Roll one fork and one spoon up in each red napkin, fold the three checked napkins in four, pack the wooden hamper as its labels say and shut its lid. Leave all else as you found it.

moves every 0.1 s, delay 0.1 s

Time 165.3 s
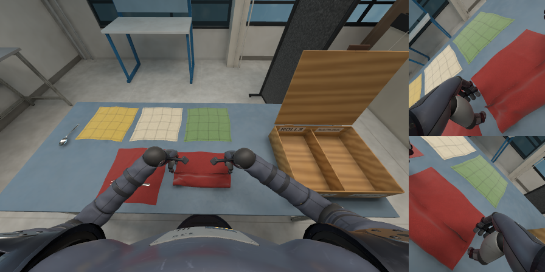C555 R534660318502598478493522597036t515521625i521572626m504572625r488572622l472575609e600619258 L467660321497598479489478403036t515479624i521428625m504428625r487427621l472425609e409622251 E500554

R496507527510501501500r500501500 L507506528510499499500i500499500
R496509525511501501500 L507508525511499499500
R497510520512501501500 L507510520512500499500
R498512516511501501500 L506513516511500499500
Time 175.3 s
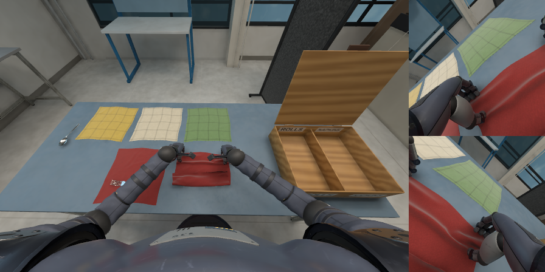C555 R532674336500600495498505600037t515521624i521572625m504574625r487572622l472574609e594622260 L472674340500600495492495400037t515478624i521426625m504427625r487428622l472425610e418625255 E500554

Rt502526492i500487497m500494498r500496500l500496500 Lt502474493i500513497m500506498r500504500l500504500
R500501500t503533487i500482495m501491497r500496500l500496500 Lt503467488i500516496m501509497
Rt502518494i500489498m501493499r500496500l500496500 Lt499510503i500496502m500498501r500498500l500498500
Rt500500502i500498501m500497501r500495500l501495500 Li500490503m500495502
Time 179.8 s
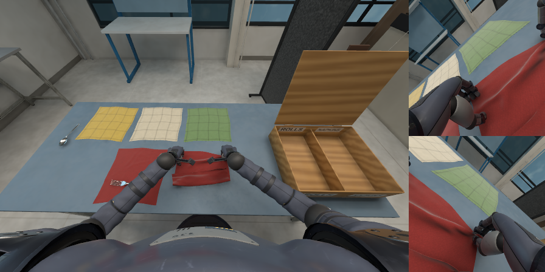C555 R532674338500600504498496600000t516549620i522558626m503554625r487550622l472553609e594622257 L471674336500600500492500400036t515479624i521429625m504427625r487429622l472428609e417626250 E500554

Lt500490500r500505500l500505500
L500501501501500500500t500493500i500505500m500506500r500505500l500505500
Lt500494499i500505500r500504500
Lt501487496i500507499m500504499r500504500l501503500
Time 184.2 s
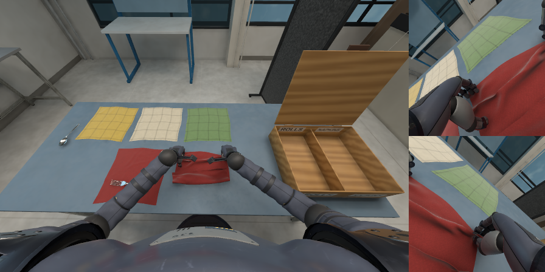C555 R532674338500600504498496600000t515550620i520559626m502554625r487550622l472552609e594622257 L473674335500600493495493400057t515487624i521417625m504413625r488416622l472415609e419626252 E500554

Lt500507500l500499500
Li500498500m499501501
Li500498500
Lt500496500i500503500m500504500r500504500l500504500
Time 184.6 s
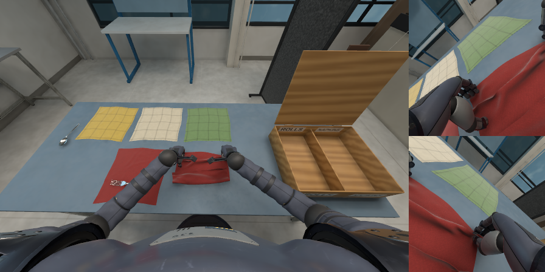C555 R532674338500600504498496600000t515550620i520559626m502554625r487550622l472552609e594622257 L473674335500600494495494400058t515490624i521417625m504416625r488416622l472414609e419626252 E500554

Lt500492500i500505500m500502500r500506500l500506500
L500502501t500499500i500501500m500501500r500502500l500503500
L500502502500500500500t500496500i500505500m500505500r500504500l500504500
L500502503501500500500t500496500i500505500m500510500r500505500l500504500
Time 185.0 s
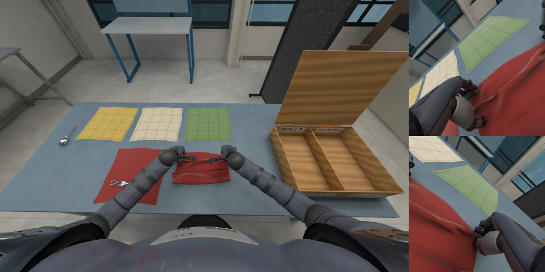C555 R532674338500600504498496600000t515550620i520559626m502554625r487550622l472552609e594622257 L473674336500600494495494400051t515486624i521420625m504419625r488420622l472419610e419626252 E500554

L500502503t500496500i500505500m500505500
L500502502t500492500i500509500m500505500r500506500l500508500
L500502502501500501500t500491500i500505500m500505500r500506500l500504500
L499502502t500492500i500509500m500510500r500506500l500508500
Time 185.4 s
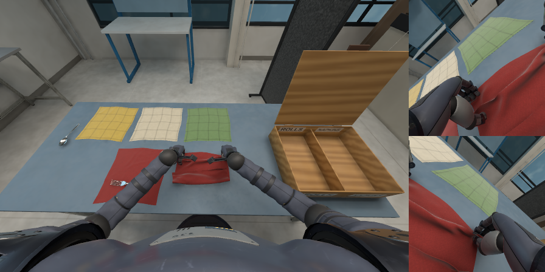C555 R532674337500600504498496600000t515550620i520559626m502554625r487550622l472552609e594622257 L473674337500600495495495400036t515479624i521428625m504428625r488427622l472427610e419626253 E500554

L500502502t500496500i500505500m500505500r500506500l500505500
L500502502500500500500t500492500i500509500m500505500r500506500l500509500
L500502502501500500500t500496500i500505500m500505500r500506500
L500502502t500496500i500505500r500506500l501506500
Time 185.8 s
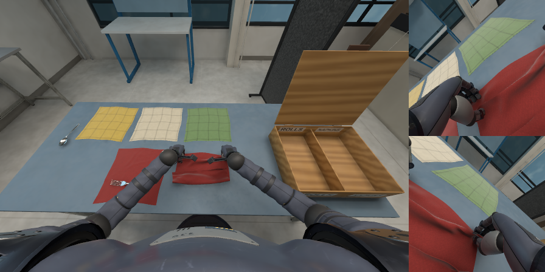C555 R532674337500600504498496600000t515550620i520559626m502554625r487550622l472552609e594622257 L473674338499600497495497400022t515472625i521435625m504435625r488434622l472433610e419626253 E500554

L500501502501500500500t500496500i500505500m500505500r500506500l501506500
L500501502t500495500m500505500r500506499l500506500
Lt500495500i500505500m500505500r500506499l500506499
Lt500494500i500505500m500505500r500506500l500506499
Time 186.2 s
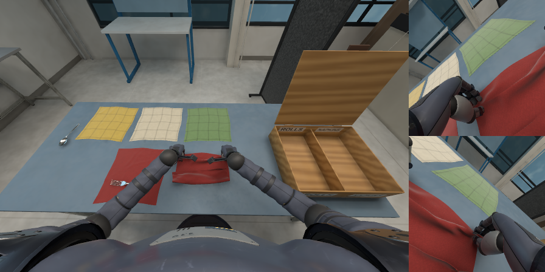C555 R532674338500600504498496600000t515550620i520559626m502554625r487550622l472552609e594622257 L473674339500600498495498400009t515466625i521443625m504442625r488443622l472443610e419626253 E500554

Lt500494500i500505500m500505500l500506500
Lt500494500i500505500m500505500r500505500
Lt500493500i500505500m500505500r500506500l500504500
Lt500492499i500506498m500506499
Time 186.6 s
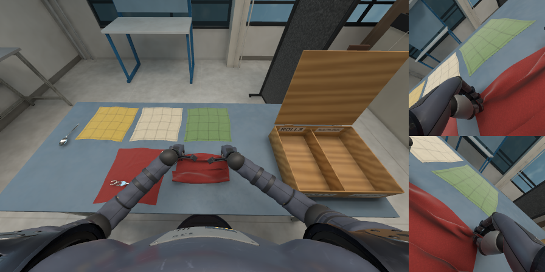C555 R532674338500600504498496600000t515550620i520559626m502554625r487550622l472552609e594622257 L473674339500600498495498400000t515461625i521447626m504447626r488448622l472449609e419626253 E500554

R500498499e504498502 L499499499501500500500t500491498i500505498m500503499
R501495497500499500500 L499496497t502479492i499511496m501506497
R500491496 L499492494502501500500t504463482i497517492m501510495
R500489494501499500500 L499489493503501500500t507456473i497521488m501513492
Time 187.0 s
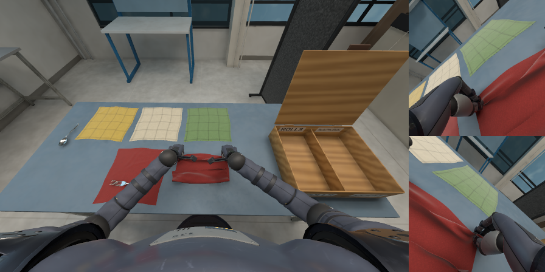C555 R532673336500600504497496600000t515550620i520559626m502554625r487550622l472552609e595621257 L472673337500600499495499400000t514456625i522454624m504452625r488453622l472451609e419626252 E500554

R500488494 L498488493503501499500t508460475m501511493
R500488494 L498488493503502499500t508463477i496520489
R500489495 L499489493t508464477
R500491496501499500500 L499491495502501500500
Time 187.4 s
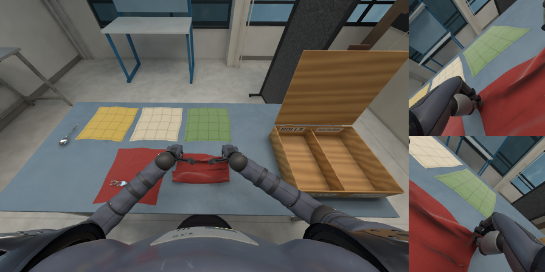C555 R532668334500600505497495600000t515550620i520559626m502554625r487550622l472552609e597621257 L472668335501600504492504400000t513449622i521454624m503451625r488453622l472451609e416625249 E500554

R500495497 L499494497
R500498498500500500500 Lt502508502i499496501m501499500r500496500l501496500
hold
Lt503503501i499499500m501500500l500497500
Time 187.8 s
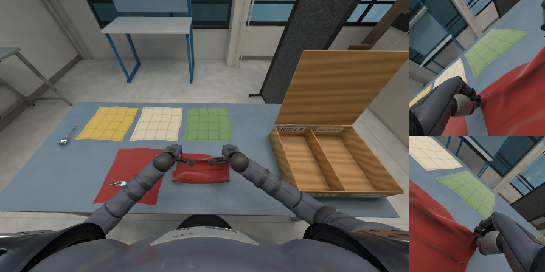C555 R532666333500600505496495600000t515550620i520559626m502554625r487550622l472552609e598621256 L471666334501600505492505400000t512451623i521452625m503450625r488451622l473449609e414625247 E500554

Lt505480491i499512495m502507497
Lt506475487i498515493m502508495
Lt504484492i498509495m501507496
Lt503488494i496506497m500506497
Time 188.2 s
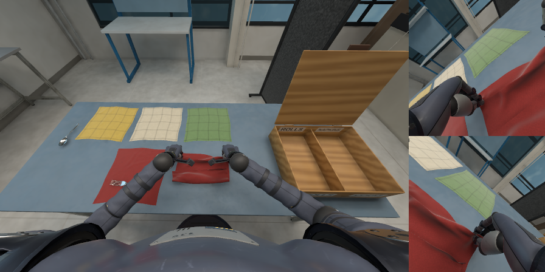C555 R532666333500600505496495600000t515550620i520559626m502554625r487550622l472552609e598621256 L471666334501600505492505400000t514449622i524453624m504449626r488449622l472447609e414625247 E500554

Lt504479488i496511494m500509495
Lt506475486i497514493m501510495
Lt505477487i497512494
Lt504480488
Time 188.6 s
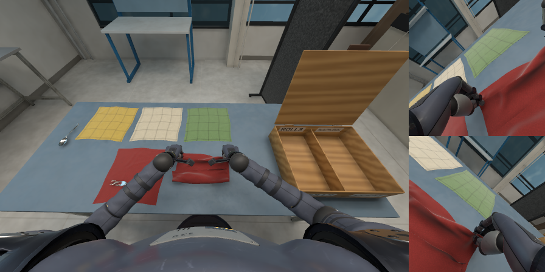C555 R532666333500600505496495600000t515550620i520559626m502554625r487550622l472552609e598621256 L471666334501600505492505400000t514445620i523454623m503449625r488449622l472447609e414625247 E500554

Lt505482489i497512494
Li499514493
Lt505482489
Lt505481489
Lt505481488
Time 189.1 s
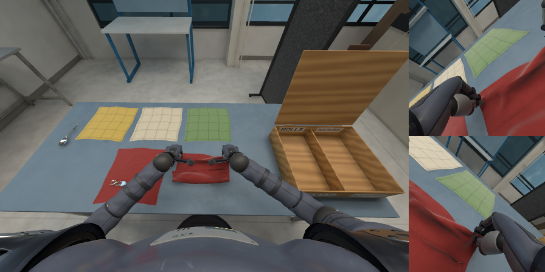C555 R532666333500600505496495600000t515550620i520559626m502554625r487550622l472552609e598621256 L471666334501600505492505400000t513444619i521453624m503449626r488449622l472447609e414625247 E500554

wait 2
Lt505480488i498514493m502510495
hold
Lm501511494
Lt505479487i498515492
Lt505480488i498514493
